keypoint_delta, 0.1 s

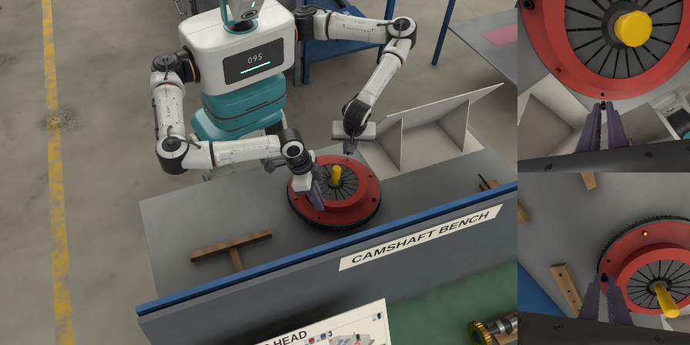R 126 1073 800, 33 94 -6, 19 0 98, 12. L 246 1103 1045, 4 94 34, -99 0 11, 11. Base. Camera 1203, -4 75 66, 100 5 0

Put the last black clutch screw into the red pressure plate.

R503524505503500513498500489 L500500500510499498489499501 B500500500
